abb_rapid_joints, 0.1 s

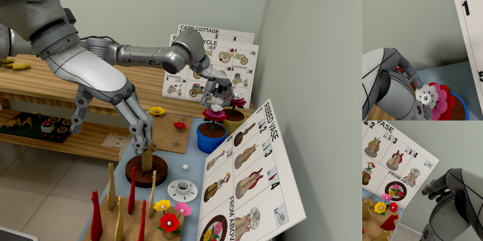R joints 100 40 -65 91 -109 90 -109, 627 17 329, 0 0 -100, 100 0 0, 104, tips 9 -10 133, 25 112 135, 7 113 135, -11 113 131. L joints 50 58 -33 83 44 -78 58, 775 482 168, 6 -8 -99, -86 -51 -1, 20, tips 15 -25 122, 17 -75 124, 7 -47 70, -11 -45 62. Torso joints 654. Camera 809 -321 594, -15 84 -53, 97 24 9
T_ROB_R: MoveAbsJ [100.4,39.8,-65.3,90.6,-109.3,90.3,-109.2], vmax, fine, tool0;
T_ROB_R: g_MoveTo 103.7;
T_ROB_R: Set_thumb [8.8,-9.9,133.1];
T_ROB_R: Set_index [24.9,112.2,134.9];
T_ROB_R: Set_middle [6.5,112.7,135.4];
T_ROB_R: Set_ring [-11.4,113.1,131.4];
T_ROB_L: MoveAbsJ [49.8,58.2,-33.1,83.5,43.6,-77.6,57.8], vmax, fine, tool0;
T_ROB_L: g_MoveTo 20.4;
T_ROB_L: Set_thumb [15.4,-24.6,122.4];
T_ROB_L: Set_index [17.5,-75.1,123.9];
T_ROB_L: Set_middle [7.1,-47.4,70.4];
T_ROB_L: Set_ring [-10.8,-44.8,62.3];
Set_torso [654.2];

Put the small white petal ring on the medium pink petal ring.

T_ROB_L: MoveAbsJ [49.2,58.0,-33.2,83.6,43.2,-77.1,58.1], vmax, fine, tool0;
T_ROB_L: g_MoveTo 5.2;
T_ROB_L: Set_thumb [16.1,-30.7,121.1];
T_ROB_L: Set_index [18.5,-68.6,121.4];
T_ROB_L: Set_middle [7.1,-47.4,70.3];
T_ROB_L: Set_ring [-10.8,-44.9,62.2];
